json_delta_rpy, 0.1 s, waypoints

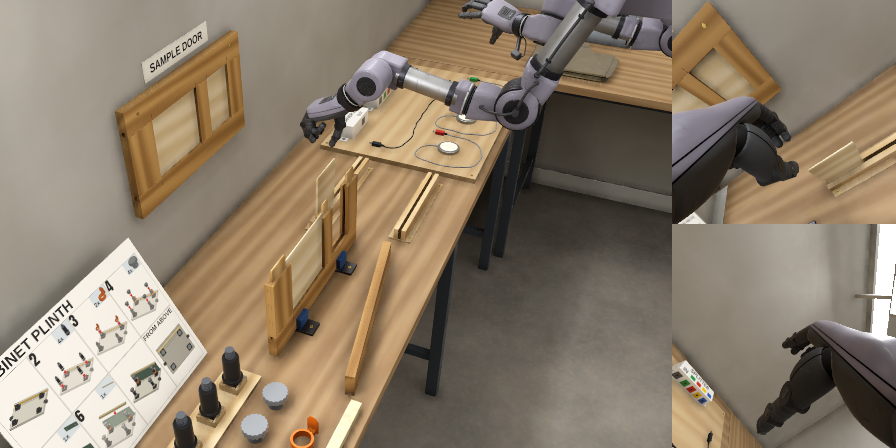R 391 -295 1224, 57 -59 -57, 76 12 64, 96, tips 15 -12 123, 26 105 124, 5 106 125, -16 106 122, -40 102 103. L 605 305 1132, 10 0 -99, -99 3 -10, 30, tips 15 -24 124, 23 -69 125, 5 -69 125, -11 -41 66, -27 -38 59. Base. Camera -10 1694 2010, 31 -74 -60, -92 -39 1

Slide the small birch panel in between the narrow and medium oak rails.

{"right": {"position": {"x": -0.1, "y": 0.0, "z": -0.1}, "rotation": {"roll": 0.2, "pitch": 0.2, "yaw": 0.0}}, "left": {"position": {"x": 8.2, "y": -30.9, "z": -30.8}, "rotation": {"roll": -0.4, "pitch": -2.6, "yaw": -1.7}, "thumb": {"thumb_x": 0.1, "thumb_y": -0.9, "thumb_z": -0.4}, "index": {"index_x": -0.2, "index_y": 0.8, "index_z": -0.3}, "middle": {"middle_x": 0.0, "middle_y": -0.2, "middle_z": 0.1}, "ring": {"ring_x": -0.2, "ring_y": -0.2, "ring_z": -0.6}, "little": {"little_x": -0.3, "little_y": -0.1, "little_z": -0.2}}, "base": {"forward": 0.1, "left": -0.3, "turn_left": -0.1}}
